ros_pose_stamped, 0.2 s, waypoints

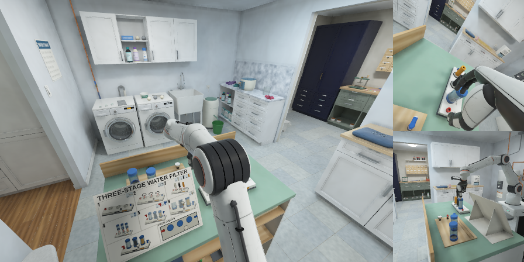R 680 -17 1058, 0 0 -100, 2 -100 0, 68, tips 21 22 177, 34 110 178, 9 111 178, -14 58 94, -31 56 84. Base. Camera 31 139 1644, 86 -18 -48, -20 -98 0
pose: {position: {x: 0.6803, y: -0.0168, z: 1.0577}, orientation: {x: -1.000, y: -0.011, z: -0.002, w: 0.001}}
gripper: {position: 0.0676}
thumb: {thumb_x: 0.0208, thumb_y: 0.0219, thumb_z: 0.1767}
index: {index_x: 0.0339, index_y: 0.1105, index_z: 0.1782}
middle: {middle_x: 0.0089, middle_y: 0.1112, middle_z: 0.1779}
ring: {ring_x: -0.0137, ring_y: 0.0576, ring_z: 0.0936}
little: {little_x: -0.0306, little_y: 0.0555, little_z: 0.0843}
base: {forward: 0.0000, left: 0.0000, turn_left: 0.000}

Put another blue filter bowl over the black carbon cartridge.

pose: {position: {x: 0.6881, y: 0.0052, z: 1.0556}, orientation: {x: -0.996, y: -0.088, z: -0.007, w: 0.005}}
thumb: {thumb_x: 0.0210, thumb_y: 0.0215, thumb_z: 0.1767}
index: {index_x: 0.0339, index_y: 0.1107, index_z: 0.1783}
middle: {middle_x: 0.0089, middle_y: 0.1112, middle_z: 0.1778}
ring: {ring_x: -0.0138, ring_y: 0.0577, ring_z: 0.0938}
little: {little_x: -0.0302, little_y: 0.0564, little_z: 0.0835}
